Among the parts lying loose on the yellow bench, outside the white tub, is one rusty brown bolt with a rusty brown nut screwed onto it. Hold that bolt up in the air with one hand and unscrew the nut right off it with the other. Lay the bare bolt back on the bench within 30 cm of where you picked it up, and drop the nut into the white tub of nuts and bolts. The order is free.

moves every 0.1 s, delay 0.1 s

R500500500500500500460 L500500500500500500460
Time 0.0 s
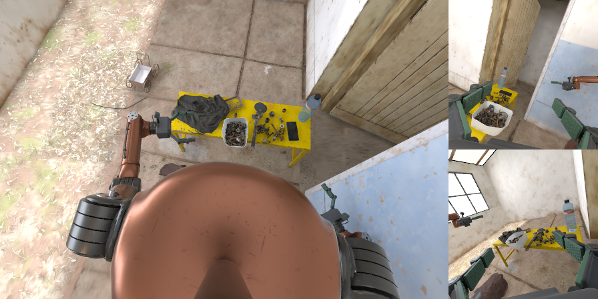C569 R604756297458513590591509541138e584692187 L463735372599507510510495401138e410696283

R498497507498500498460 L503496502502501500460
R494492518496499495460 L508491505505503501460
R489486533492497491460 L515484509509505502460
R484481546489496487460 L521478513512508504460
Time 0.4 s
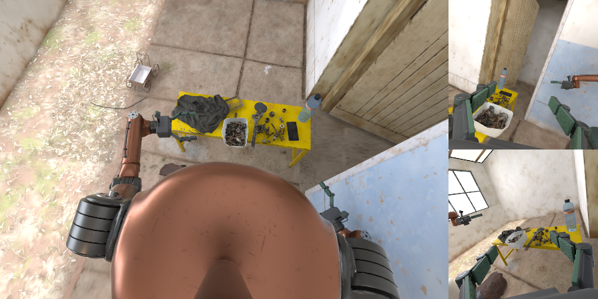C569 R602755301458517589591507542116e584691186 L465733373599507508508499400116e411696285

R481477555487496484460 L525474515515509504460
R479474560486496482460e538489504 L528470517517510505460
R478472562486496481460e539493515 L529469518518511505460
R477470564486496481460e530503529 L530468519518511505460
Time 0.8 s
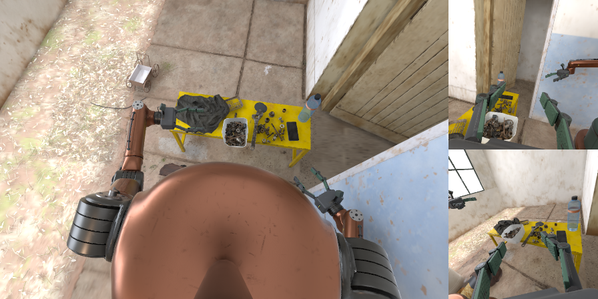C569 R596748318457538582589498546079e595688187 L473724378599511499498516401079e413694292

R478469565487496481460e515515542 L530468519518511505460
R479469565487496481464 L530468519518511504464
R480470565486497481500 L530468519518511505500
R481471564485497481500 L530468519518511505500
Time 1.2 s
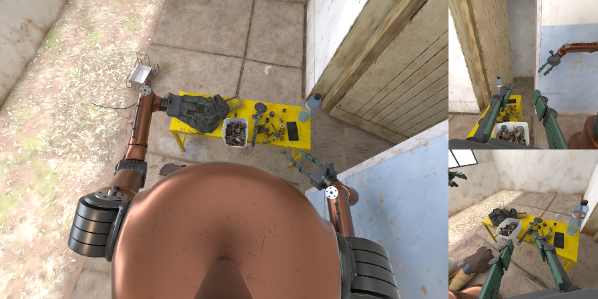C569 R589739338462557573584488553043e599693201 L482715384598517490485534407043e416689301

R481472565485497481500 L530468519518511505500
R481472564485497480500 L530468519518511505500
R480472564485497480500 L530467519519511504500
R480471564485496480500e495502606 L530468519519511504500
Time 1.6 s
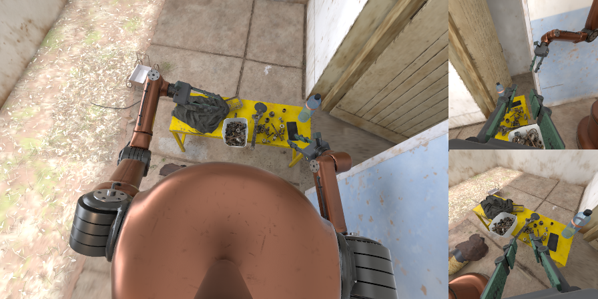C569 R583731357473574561579481558034e599699229 L491705390595525483472550418034e420684312

R480471564485496481500e488495610 L530468519519511504500
R479471564485496481500 L530468519518511505500
R479471563485496481500 L529468519518511505500
R479471561486496482500 L529469518517511505500
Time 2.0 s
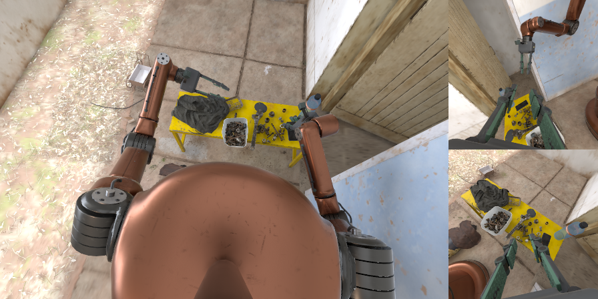C569 R576723377487587548572475565034e595696263 L500695396592533478461563433034e425676322

R482472556487496483500 L526473516516510504500
R484476548489496485500 L523476514514508504500
R489482535492497489500 L516482510510506503500
R493489521
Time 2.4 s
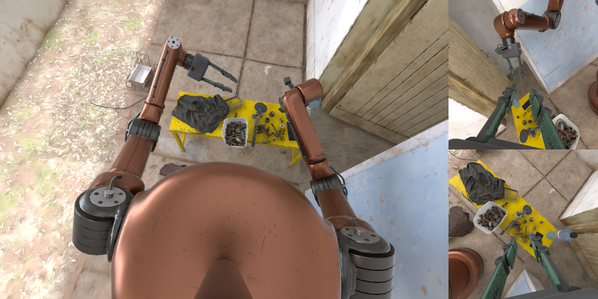C569 R572715395500593536565473571034e591685290 L509687403587541474451570448034e431668332

R497494509
R499497502500500499500 L502498500
R500499500e503498501
hold
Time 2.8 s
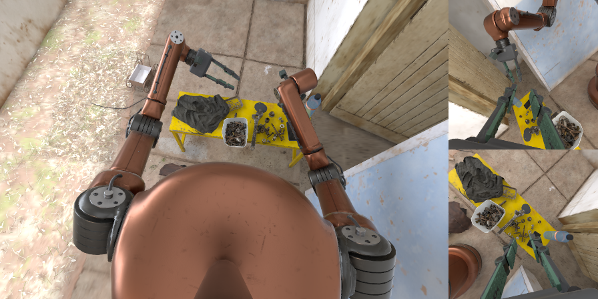C569 R570714395502594534563472572034e589683292 L509686401587542474450571450034e431666331

hold
hold
hold
R499501500 L500501500
R499504500e493507500 L500504500e500505499
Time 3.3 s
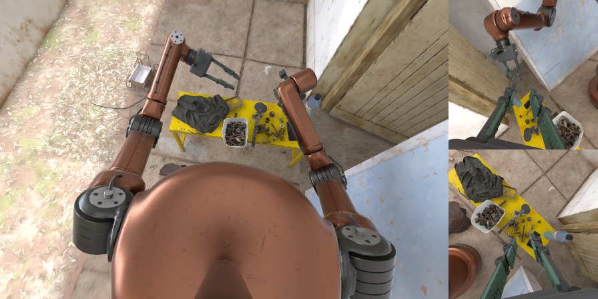C569 R570714395502594534563472572034e590683292 L509686401587542474451571450034e431666331

R500508500e487514500 L500509500e500510499
R500514499e483521500 L500514499e500517499
R500519499e482527500 L499519500e499523500
R500525499e482532500 L500524500e499528500
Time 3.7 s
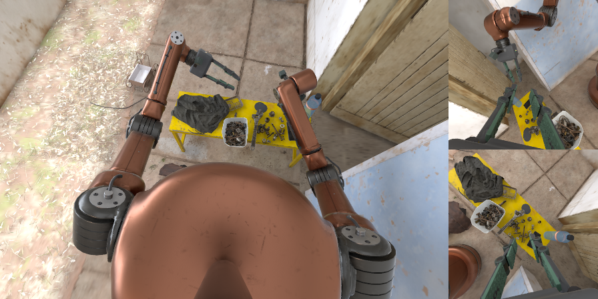C569 R571715397502594534564472572034e586686293 L510688403587542474450571450034e432669333

R500529500e483535501 L500529500e499532500
R500534500e482537500 L500533500e499535500
R500537500e483538500 L500536500e499536500
R500537499e484538500 L500536500e499536500
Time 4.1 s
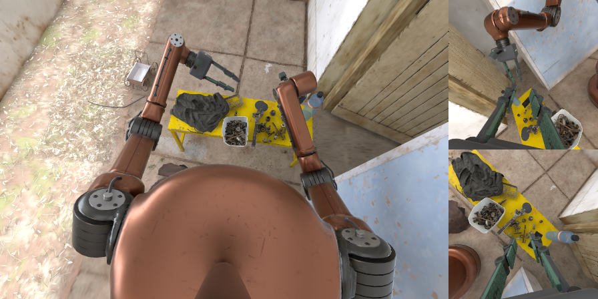C569 R570718397502594534563473573034e581692293 L508691402587542475451571449034e431673331

R500534499e487536501 L500534500e498536500
R500531500500500500500e489535502 L500531500e498535501
R500529500e490534503 L500530500e498535501
R500530500e489534503 L500530500e498535501
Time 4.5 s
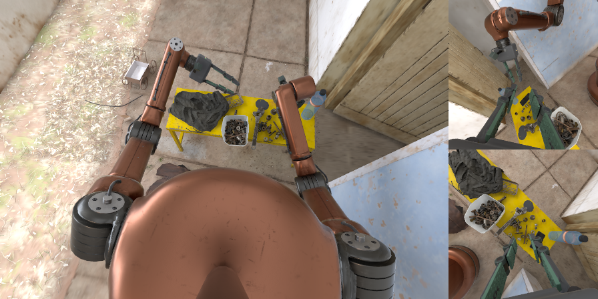C569 R573723391502594534564473572034e579697287 L511695397587542474450571450034e433677327

R500529500e490534503 L500529500e498535501
R500530500e490534502 L500530500e497536501
R500529499e491534503 L500529499e497536501
R499529499e491534503 L500529499e497536501
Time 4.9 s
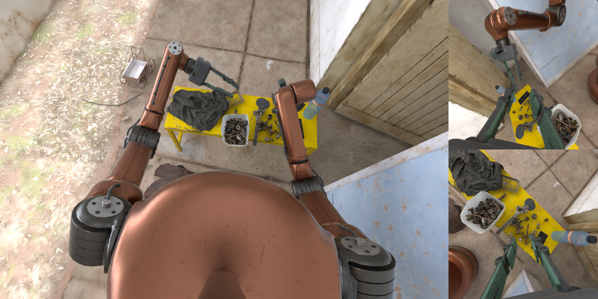C569 R570721386502594534564473572034e573696283 L508694392587542474450571450034e429678323

R500530499e491534503 L500530500e497536501
R500530500e491534503 L500529500e497536502
R500530500499500500500e491534504 L500529500e497536502
R500530500e491534504 L500530500e497536502
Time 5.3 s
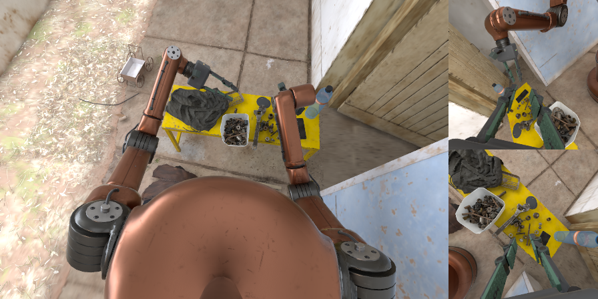C569 R570718385501594534563473572034e572695282 L509691390587542474451571449034e429677321

R500529500e491534504 L500530500499500500500e496536502
R500531500e490535502 L500531500e496537502
R500530500e491535503 L500529499e496537502
R500531499e490535502 L500530499e496537502
